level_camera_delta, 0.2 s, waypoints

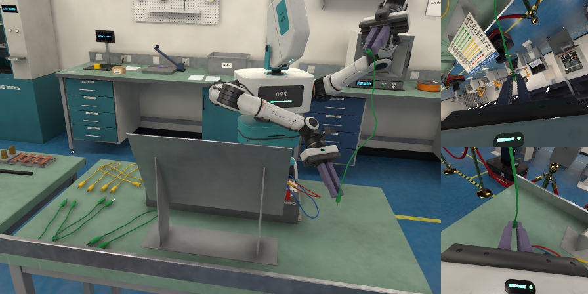R 401 596 1030, 29 64 -72, -93 0 -37, 12. L 414 126 1001, -51 41 -76, 75 -23 -62, 12. Base. Camera 725, 1 39 92, 100 -3 0

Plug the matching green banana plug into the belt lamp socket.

R446481484500500500488 L509506504500500500488 B500500500
